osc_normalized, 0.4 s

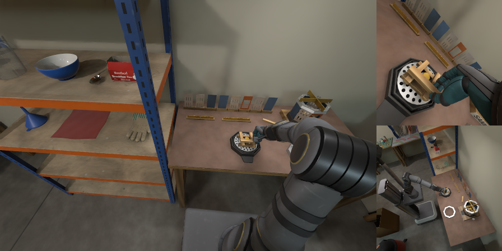R 495 -124 77, 0 -1 -100, 100 2 0, 11, tips 13 26 104, 17 49 105, 4 50 105. Base. Camera 19 165 668, 68 6 -73, 9 -100 0

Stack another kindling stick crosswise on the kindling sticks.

[0.000, 0.002, -0.030, 0.000, 0.000, 0.000, 0.81, 0.002, -0.017, 0.007, -0.001, 0.015, 0.007, 0.000, 0.000, 0.000, 0.000, 0.000, 0.000]
